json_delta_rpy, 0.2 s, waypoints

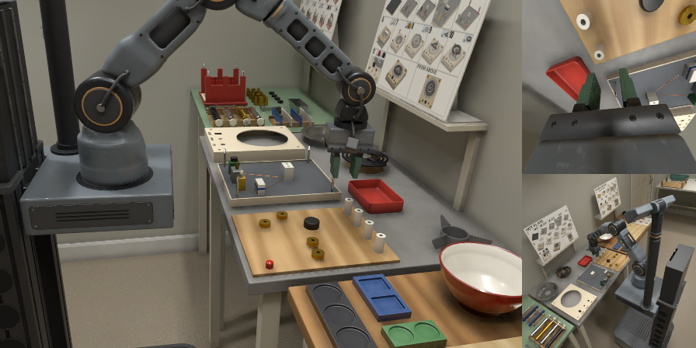R 553 -65 108, 0 0 -100, -99 12 0, 32. Base. Camera 178 -964 501, 19 90 -40, 98 -19 5

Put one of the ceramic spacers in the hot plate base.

{"arm": {"position": {"x": 14.3, "y": -6.7, "z": -14.4}, "rotation": {"roll": -0.2, "pitch": -0.4, "yaw": -0.3}}, "base": {"forward": 0.1, "left": 0.0, "turn_left": 0.0}}
